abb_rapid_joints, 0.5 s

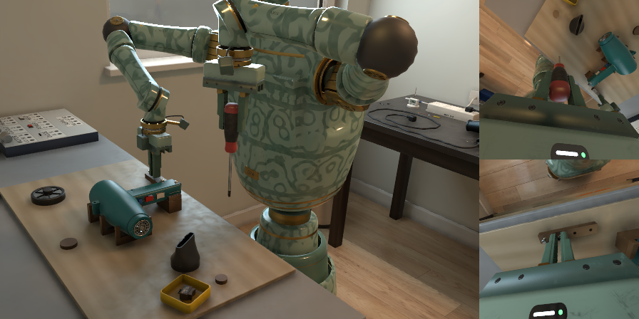R joints 113 46 -129 136 -128 75 -111, 339 -199 43, 0 0 -100, -2 100 0, 8. L joints 132 48 -95 128 155 -112 146, 359 176 291, 0 0 -100, 50 -86 0, 29. Torso joints 278. Base. Camera 913 911 586, -57 -73 -37, -80 60 4
T_ROB_R: MoveAbsJ [112.6,46.5,-129.2,136.1,-127.6,74.7,-111.3], vmax, fine, tool0;
T_ROB_R: g_MoveTo 8.1;
T_ROB_L: MoveAbsJ [132.3,47.9,-95.5,127.6,154.8,-111.8,145.8], vmax, fine, tool0;
T_ROB_L: g_MoveTo 28.8;
Set_torso [277.5];
Set_base [0.0,0.0,0.0];

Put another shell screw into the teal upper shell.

T_ROB_R: MoveAbsJ [115.2,47.0,-128.0,137.1,-124.7,76.2,-112.7], vmax, fine, tool0;
T_ROB_R: g_MoveTo 6.0;
T_ROB_L: g_MoveTo 1.2;
Set_base [0.0,0.1,0.0];
